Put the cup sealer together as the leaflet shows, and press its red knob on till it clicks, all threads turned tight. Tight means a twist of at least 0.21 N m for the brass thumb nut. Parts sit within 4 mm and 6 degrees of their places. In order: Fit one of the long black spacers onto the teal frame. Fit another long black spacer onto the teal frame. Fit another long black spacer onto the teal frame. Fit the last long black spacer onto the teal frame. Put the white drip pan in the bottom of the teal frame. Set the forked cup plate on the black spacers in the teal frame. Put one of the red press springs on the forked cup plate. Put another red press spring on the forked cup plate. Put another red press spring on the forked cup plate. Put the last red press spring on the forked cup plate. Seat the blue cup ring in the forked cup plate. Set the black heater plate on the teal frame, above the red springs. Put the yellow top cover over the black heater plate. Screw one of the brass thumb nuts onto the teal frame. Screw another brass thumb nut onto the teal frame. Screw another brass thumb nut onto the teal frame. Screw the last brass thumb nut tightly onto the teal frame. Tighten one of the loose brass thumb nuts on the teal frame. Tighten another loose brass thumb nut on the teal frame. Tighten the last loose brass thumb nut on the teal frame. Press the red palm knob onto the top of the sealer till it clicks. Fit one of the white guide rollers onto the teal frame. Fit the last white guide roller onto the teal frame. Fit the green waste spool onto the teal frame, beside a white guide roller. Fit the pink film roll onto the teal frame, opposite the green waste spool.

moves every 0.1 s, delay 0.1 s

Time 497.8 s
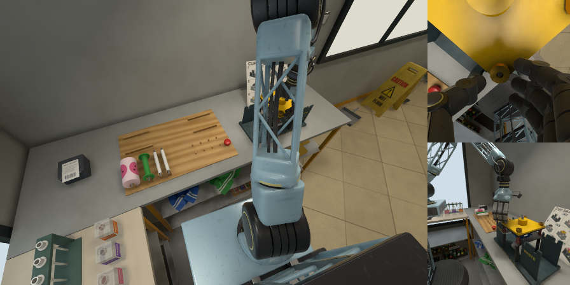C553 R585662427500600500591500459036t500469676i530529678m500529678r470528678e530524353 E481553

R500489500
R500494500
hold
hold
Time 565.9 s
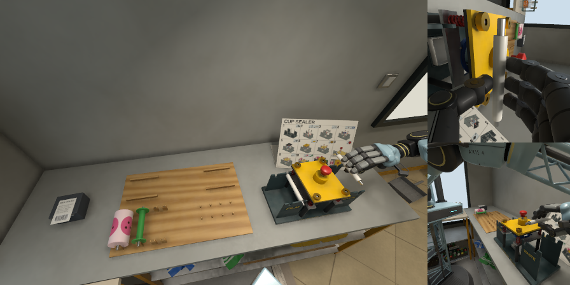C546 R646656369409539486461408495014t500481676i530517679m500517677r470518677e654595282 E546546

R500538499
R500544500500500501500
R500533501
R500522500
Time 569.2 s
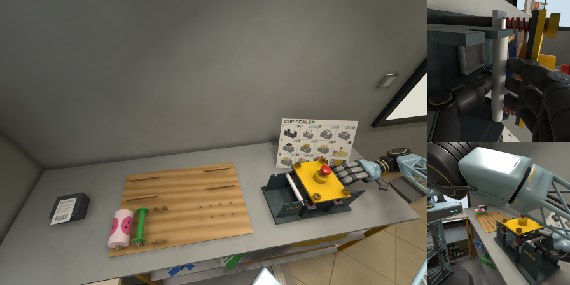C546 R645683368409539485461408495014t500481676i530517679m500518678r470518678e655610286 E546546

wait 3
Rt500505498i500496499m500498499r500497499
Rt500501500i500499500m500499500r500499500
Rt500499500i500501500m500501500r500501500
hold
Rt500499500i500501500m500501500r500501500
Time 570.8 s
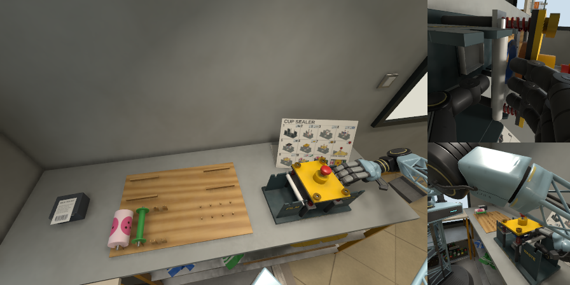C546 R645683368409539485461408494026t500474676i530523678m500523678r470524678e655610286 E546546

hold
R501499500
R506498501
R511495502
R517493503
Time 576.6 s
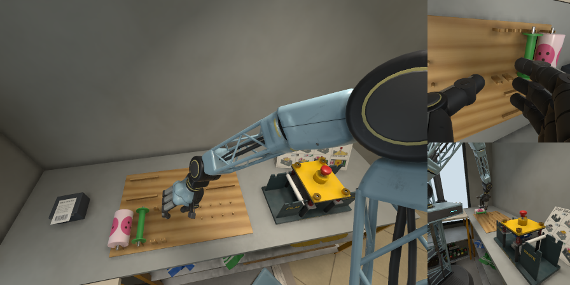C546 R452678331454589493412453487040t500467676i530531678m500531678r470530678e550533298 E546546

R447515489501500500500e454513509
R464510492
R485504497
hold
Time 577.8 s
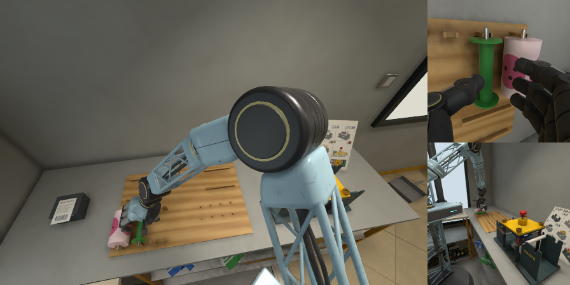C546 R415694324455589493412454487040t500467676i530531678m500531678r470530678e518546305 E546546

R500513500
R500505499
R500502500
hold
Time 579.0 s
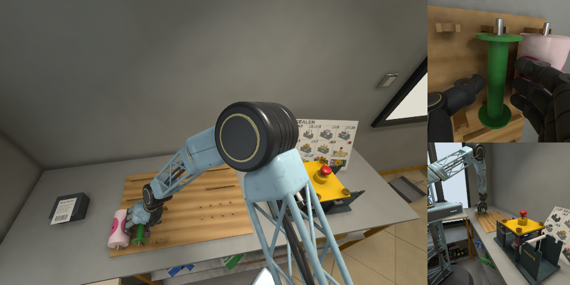C546 R414707327454589493412454487040t500467676i530531678m500531678r470530678e515556312 E546546

hold
hold
Rt500501500i500498500m500499500r500498500
Rt500504500i500495500m500495500r500495500
hold
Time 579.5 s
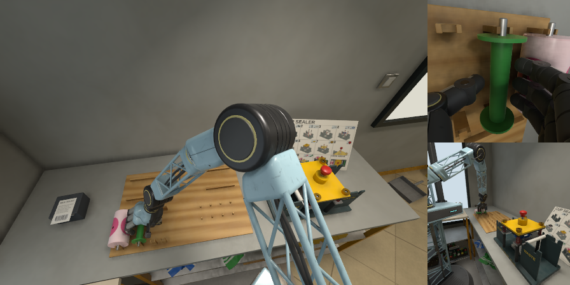C546 R414708327454589493412454487039t500467676i530530678m500530678r470529678e515556312 E546546

Rt500504500i500495500m500495500r500495500
Rt500504500i500495500m500495500r500495500
Rt500504500i500495500m500496500r500495500
Rt500504500i500495500m500495500r500495500
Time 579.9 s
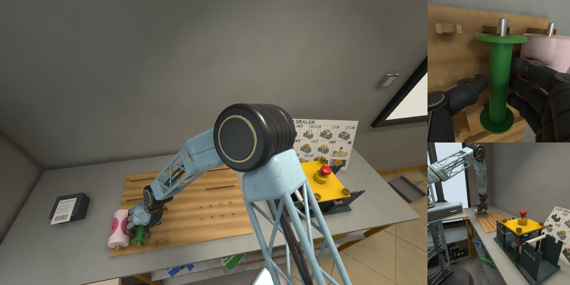C546 R414708327454589493412454487028t500472676i530524678m500524678r470524678e515556312 E546546

Rt500504500i500501500m500501500r500501500
Rt500500501i500499500m500499500r500499500
Rt500503499i500497499m500498499r500497499
Rt500506497i500494498m500495498r500494498
Rt500509497i500494498m500494498r500493498
hold
Ri500494499
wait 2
R501493500
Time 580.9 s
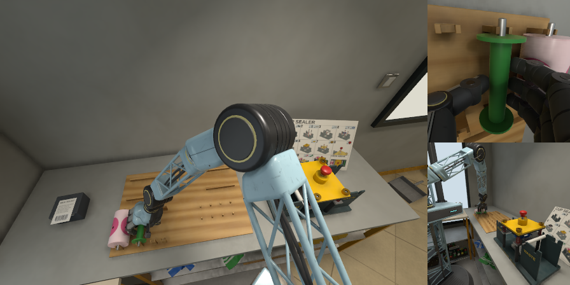C546 R414708327454589493412454487023t500475675i530522678m500522678r470522678e515556312 E546546

R501485500
R502472500
R505464501
R516466503500500499500
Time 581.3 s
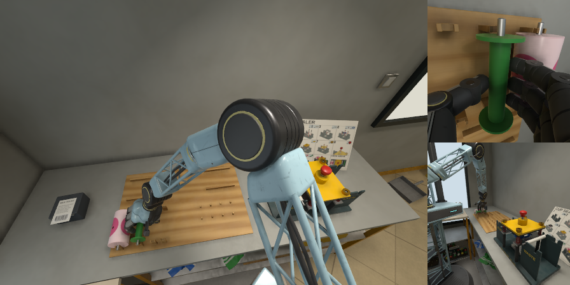C546 R415698327454589494412454487023t500475676i530521678m500522678r470521678e518549308 E546546

R529473506
R543478508500500499500
R552481510500500498500e539480491
R556482509e540480490
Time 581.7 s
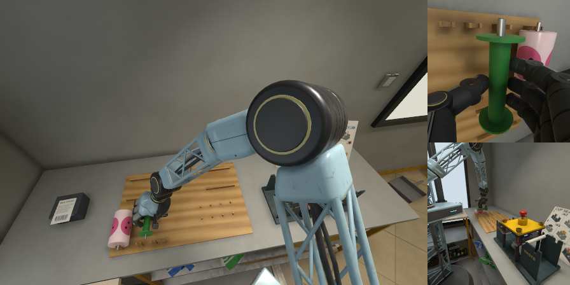C546 R431689330456590494411456487023t500475676i530521678m500522678r470521678e531540303 E546546

R556483509500500498500e541482489
R557483511500500498500e541483488
R556483511500499498500
R556483510500499498500
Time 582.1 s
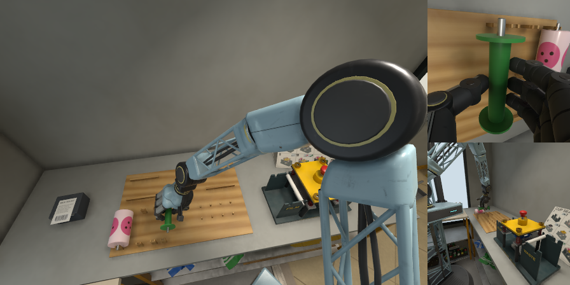C546 R454682334458591494410458487023t500475676i530521678m500522678r470521678e549533298 E546546

R556483510500500498500
R556482510500500498500
R555482510500499498500
R556483511500500498500
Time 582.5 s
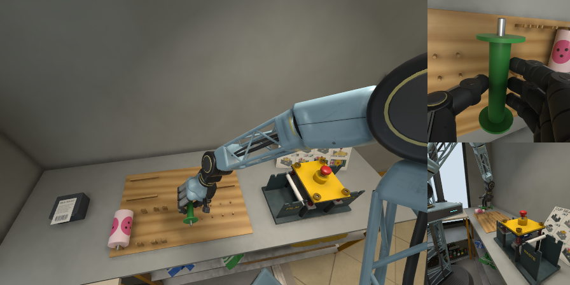C546 R477675338460592495409460486023t500475676i530521678m500522678r470521678e564527290 E546546

R556483511500500498500e526488477
R556483510500500498500
R555483510500499497500
R556483510
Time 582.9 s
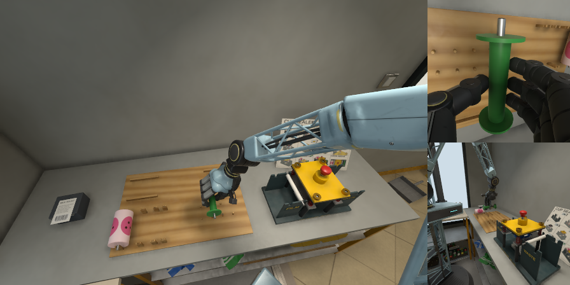C546 R500668342463593495408463486023t500475676i530521678m500522678r470521678e575522281 E546546

R556483511500500498500
R556483510500500498500
R556483510500500497500
R556483511
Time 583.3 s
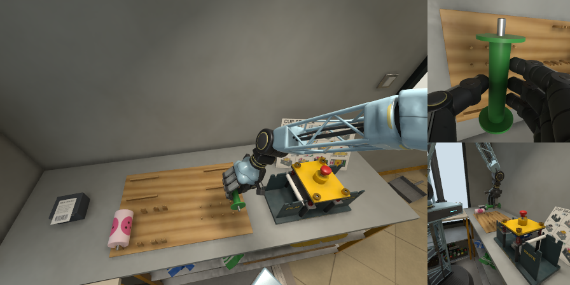C546 R524662346465594495407465485023t500475676i530521678m500522678r470521678e583519272 E546546

R556482511500500498500
R556483510500500498500e510496485
R555483510500500497500
R555483510
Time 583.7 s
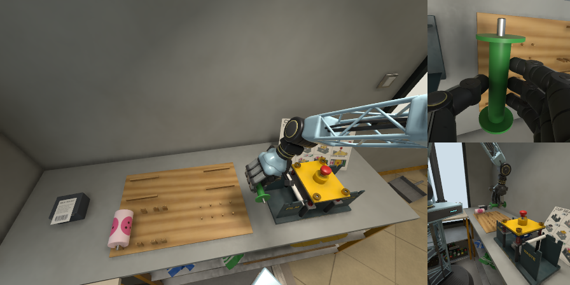C546 R547655350468595496407467485023t500475676i530521678m500522678r470521678e588518265 E546546

R556483511500500498500
R557483510500500498500
R556484510500500497500t500509497i500495498m500497500r500495499
R556484510
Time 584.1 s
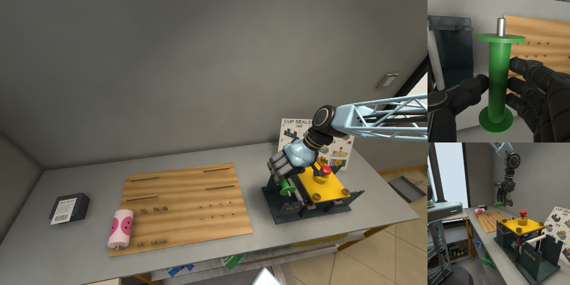C546 R570648355470595496406470485024t500475676i530521678m500522678r470521678e594518261 E546546

R555483510500500498500
R556483510500500498500
R556483510500500497500
R556484510
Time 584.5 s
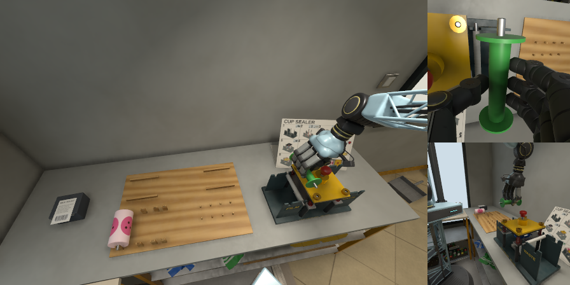C546 R593641359473596496405472485024t500475676i530521678m500522678r470522678e600520260 E546546

R555483510501500498500
R555484510501500498500
R556483510500500497500
R556484510500500497500
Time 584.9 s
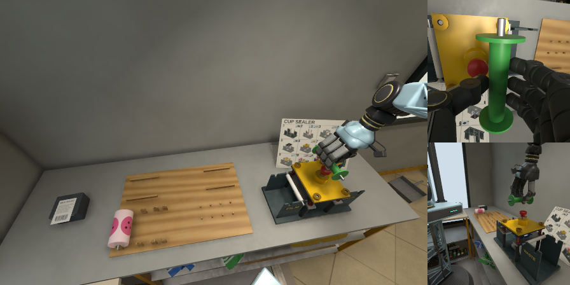C546 R616634363475597496404475485024t500475676i530521678m500522678r470522678e607524261 E546546

R556486511
R557492510500500498500
R557500510500500498500
R553514509501500497500
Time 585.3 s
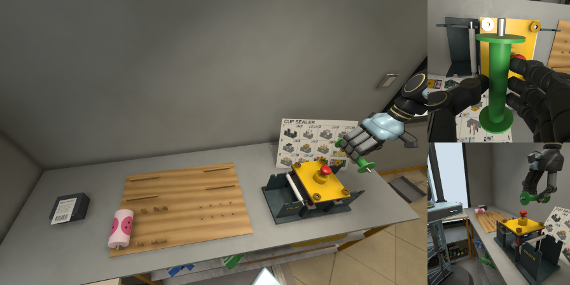C546 R640630367477597496404477485024t500475676i530521678m500522678r470522678e616531265 E546546

R547526508
R536540506
R524547505500499499500
R511534502
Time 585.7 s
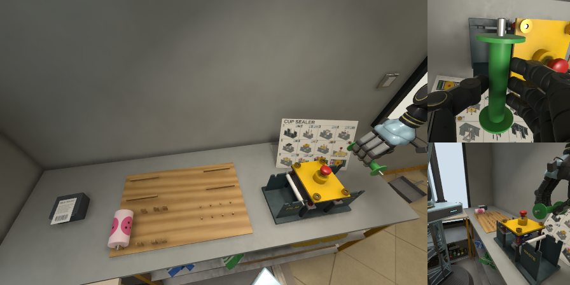C546 R656645369479598496404479484024t500475676i530521678m500522678r470522678e626542271 E546546

R502513501
hold
hold
hold
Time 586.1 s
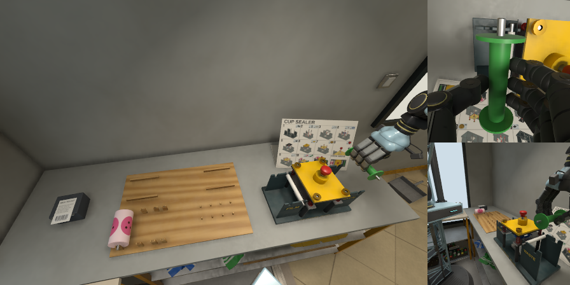C546 R656648370480598497403479484024t500475676i530521678m500522678r470522678e627543272 E546546

hold
R501520500500500499500
R502540501
R502547500
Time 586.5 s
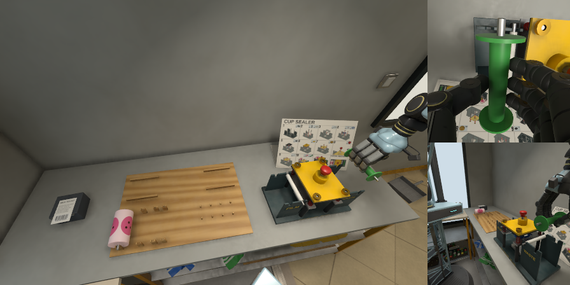C546 R657656370480598496403480484024t500475676i530521678m500522678r470522678e629546274 E546546

R501535500
R500522498
R500513500
R500506500
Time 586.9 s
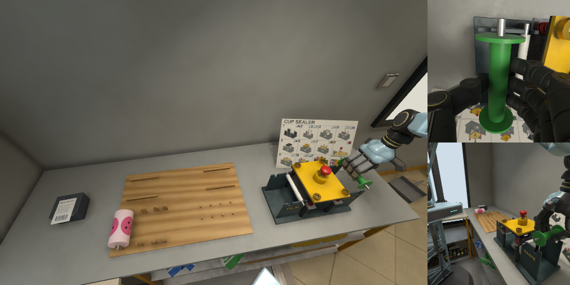C546 R657668370480598496403480484024t500475676i530521678m500522678r470522678e632551276 E546546

hold
hold
hold
R500502500501501500500
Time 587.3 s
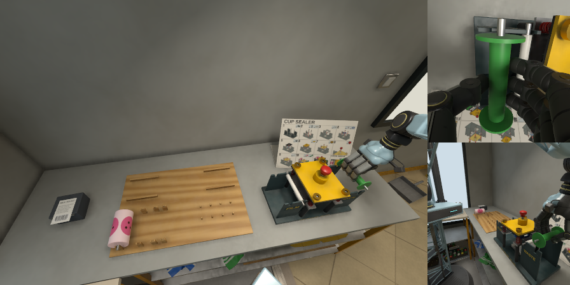C546 R657668370481598497403480484024t500475676i530521678m500522678r470522678e632551276 E546546

R500505500
R500506500
R500505501501500500500
hold
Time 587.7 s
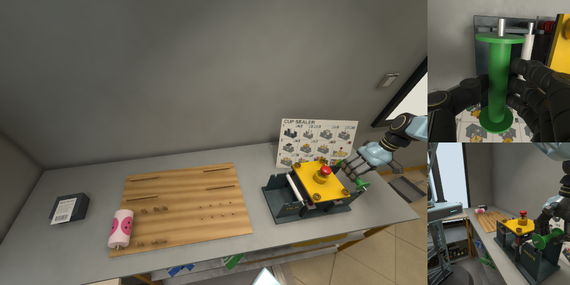C546 R657671370480598498403480485024t500475676i530521678m500522678r470522678e632551276 E546546

R500500500
hold
hold
R500500499
R500502499
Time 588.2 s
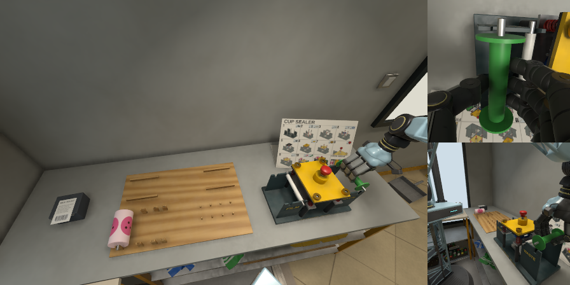C546 R657671370481598498403480485024t500475676i530521678m500522678r470522678e632551276 E546546

R500504500
R500505500
R499505500
R499505500
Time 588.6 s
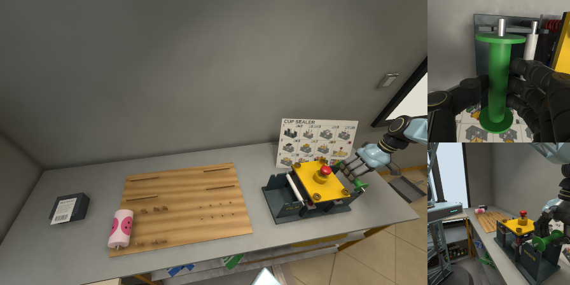C546 R657673370481598498403481485024t500475676i530521678m500522678r470522678e633552276 E546546

R500505500e499502504
R500505500
R500505499
R500505499
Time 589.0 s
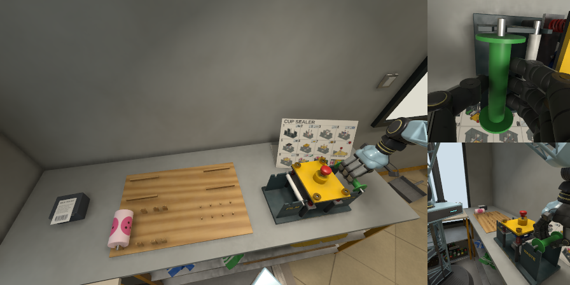C546 R657675370480598498403480484024t500475676i530521678m500522678r470522678e633553277 E546546

R500505500
R500505500
R500505500i500496499m500496499
R500505499
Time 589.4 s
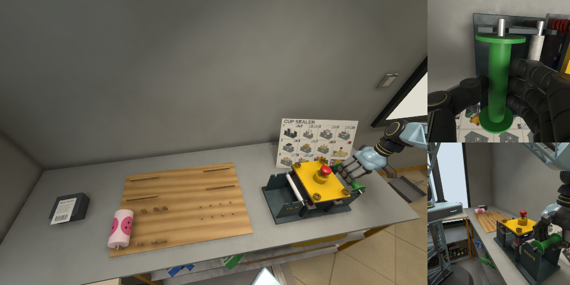C546 R657678370481598498403480485024t500475676i530521678m500522678r470522678e634554278 E546546

R500505500
R500505500
R500505500
R500505500
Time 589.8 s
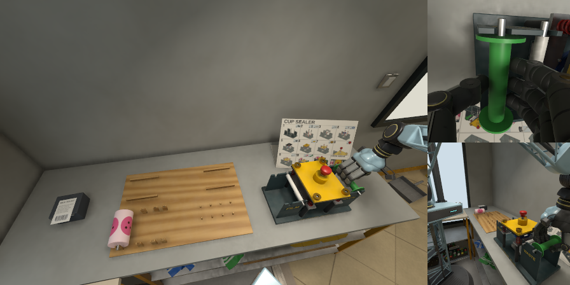C546 R657680370480598498403480485023t500475676i530522678m500522678r470521678e634555278 E546546

R500504500
R500504500
R499504499
R500499500
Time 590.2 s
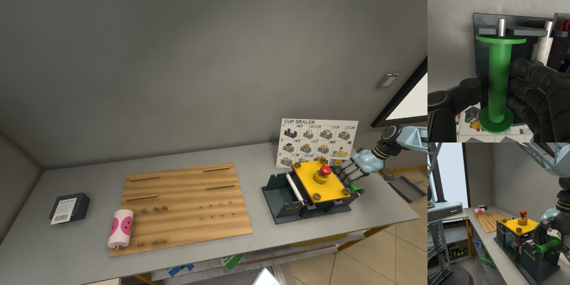C546 R657682371481598498403481485023t500475675i530522678m500522678r470522678e634556279 E546546

hold
R500499500
hold
hold
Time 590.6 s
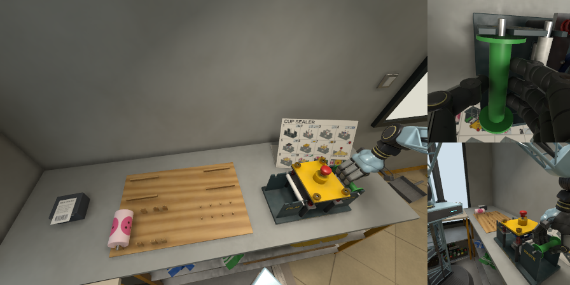C546 R657682370481598498403481485023t500475675i530522678m500522678r470522679e634556279 E546546

hold
R500500500t500507498
Rt500503499i500498499m500498499r500498499
Rt500499500i500501500m500501500r500501500
hold
Rt500499500i500501500m500501500r500501500
Ri500501500m500501500r500501500
Rt500498500i500503500m500503500r500502500
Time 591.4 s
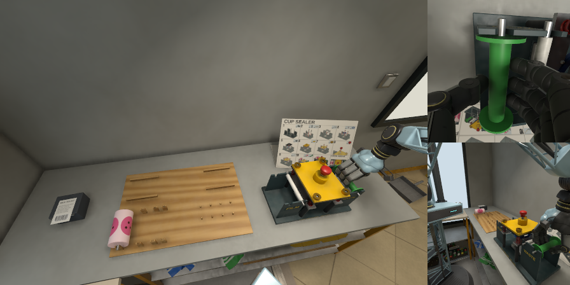C546 R657682370481598498403481485027t500473676i530523678m500523678r470523679e634556279 E546546

Rt500493500i500507500m500507500r500507500
Rt500493500r500507500
Rt500496500
hold
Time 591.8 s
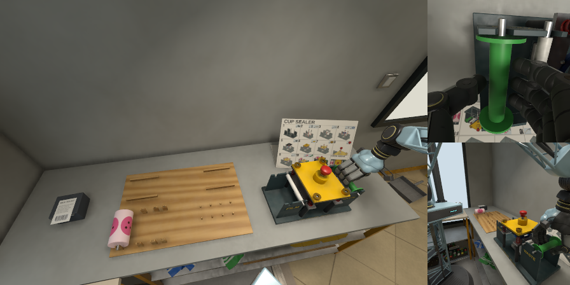C546 R657682370481598498403481485038t500468676i530529678m500529678r470529679e634556279 E546546

Rr500501499
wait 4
R500499500
R501495500
R502489500
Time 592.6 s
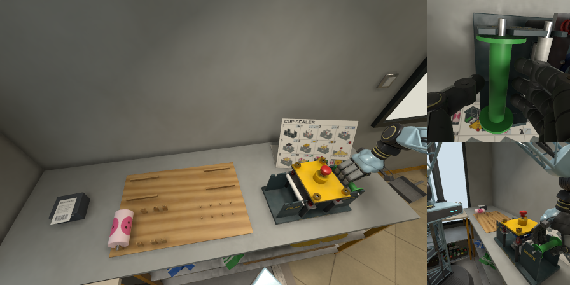C546 R657682370481598498403480485040t500467676i530530678m500530678r470531678e634556279 E546546

R504481500
R505476500
R504478500
R503486500
